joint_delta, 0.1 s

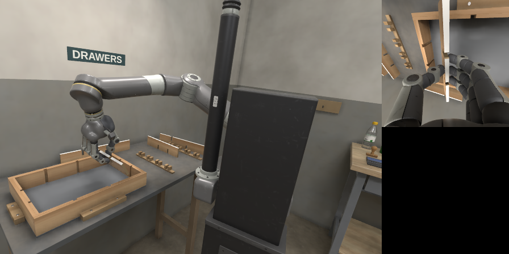R joints -74 65 81 85 -120 123 -53, -135 573 147, 33 11 -94, -92 26 -29, 4, tips 0 -12 175, 30 11 178, 0 15 177, -30 19 177. Torso joints 735. Base. Camera -656 -46 499, 87 42 -27, 46 -88 10

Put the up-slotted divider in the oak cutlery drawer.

R549537567525513440546496t500517492i500488495m500490497r500491497 B500500500
